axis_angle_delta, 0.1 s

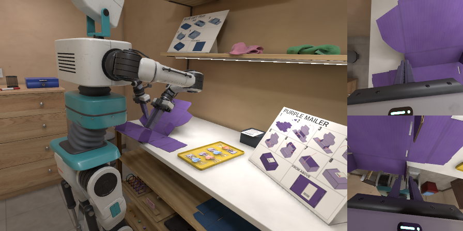R 321 -35 98, -65 0 -76, 0 -100 0, 24. L 493 198 74, 34 0 -94, 0 -100 0, 2. Base. Camera -373 -859 459, 71 66 -26, 69 -72 5

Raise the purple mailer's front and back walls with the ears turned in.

right position: -2.8 -0.1 1.6; rotation: 0.04 -1.00 0.00 8.1; gripper: 0.0
left position: -0.7 -0.1 0.2; rotation: 0.00 -1.00 0.00 5.7; gripper: 0.0
base: 0.0 0.0 0.0
